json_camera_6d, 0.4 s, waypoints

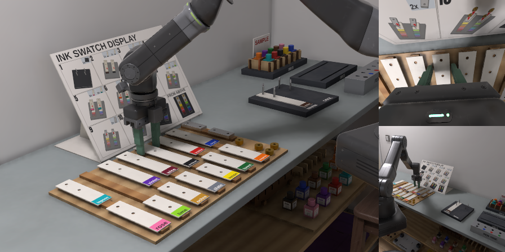R -106 52 1328, 5 93 37, 64 -32 70, 47. Base. Camera 566, -4 -93 -37
{"arm": {"position": [-0.106, 0.052, 1.328], "rotation": [-0.771, -0.206, 0.603, 0.635, -0.316, 0.704], "gripper": 0.047}, "base": [0.000, 0.000, 0.000]}

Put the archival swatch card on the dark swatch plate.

{"arm": {"position": [-0.106, 0.052, 1.328], "rotation": [-0.771, -0.207, 0.602, 0.635, -0.314, 0.706], "gripper": 0.003}, "base": [0.000, 0.000, 0.000]}
